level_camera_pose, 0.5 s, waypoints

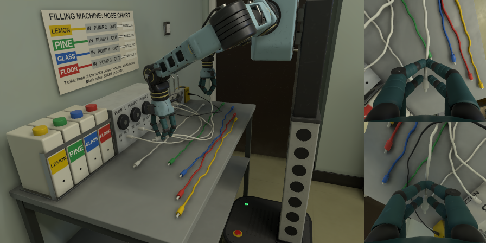R 125 383 1391, 1 100 -6, -97 0 -23, 0, tips 19 -3 130, 19 6 132, -19 11 130, -19 -12 130. L -80 382 851, 5 100 4, 62 0 -79, 0, tips 19 6 131, 19 -4 131, -19 -11 131, -19 12 130. Base. Camera 501, -2 37 93, 100 5 0
R531596598501600494403500477000t500500500i500500500m500500500r500500500 L480595463505600504562500421000t500500500i500500500m500500500r500500500 B500500500

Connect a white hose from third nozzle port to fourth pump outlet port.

R519598604502600496416500447000t500532475i500455457m500456463r500544464 L476598505505600502521501402000t500467475i500543458m500544462r500456463
